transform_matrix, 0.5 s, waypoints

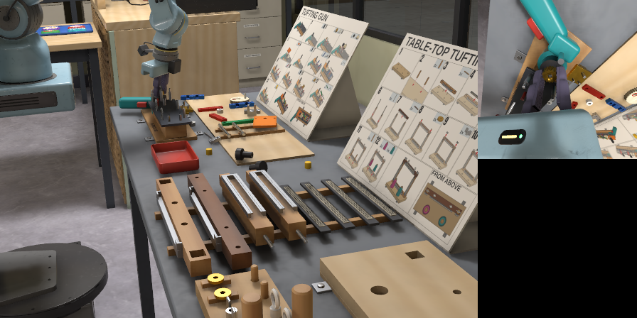R 418 -139 823, -15 15 -98, 71 71 0, 20. Base. Camera 188 -1858 1218, 23 91 -33, 96 -26 -4
matrix: -0.689 0.709 -0.149 0.418 0.694 0.705 0.145 -0.139 0.208 -0.003 -0.978 0.823; gripper: 0.020
base: 0.000 0.000 0.000

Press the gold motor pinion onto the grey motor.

matrix: -0.689 0.709 -0.150 0.418 0.694 0.705 0.145 -0.139 0.209 -0.004 -0.978 0.823; gripper: 0.035
